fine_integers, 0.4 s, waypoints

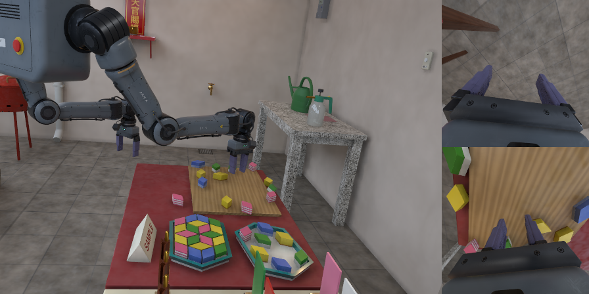R 563 -415 821, 0 0 -100, -93 36 0, 41. L 497 138 763, 0 0 -100, 0 100 0, 94. Base. Camera -658 -1090 1340, 81 51 -30, 56 -82 11
56253,-41516,82060,17732,-25860,10,4050,49702,13837,76300,1,31411,13,9400,0,0,0

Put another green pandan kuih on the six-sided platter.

63767,-34933,82072,18626,-25225,-15,4050,49710,13843,76308,0,31416,0,9400,0,-3,-4
